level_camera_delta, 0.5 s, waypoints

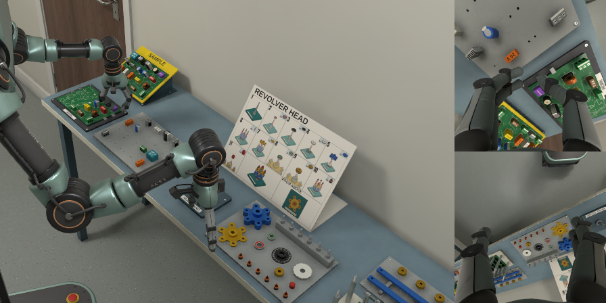R -1 1002 929, 0 100 0, -30 0 95, 126, tips 0 -75 146, 12 74 147, -12 74 147. L -332 1182 1654, 3 100 0, -100 3 -5, 23, tips 0 21 146, 12 -19 147, -12 -20 146. Base. Camera 1245, 4 64 77, 100 -6 0

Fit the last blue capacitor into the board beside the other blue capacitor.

R500500499500500500500 L574505439501423499501t500500500i500500500m500500500 B500500500
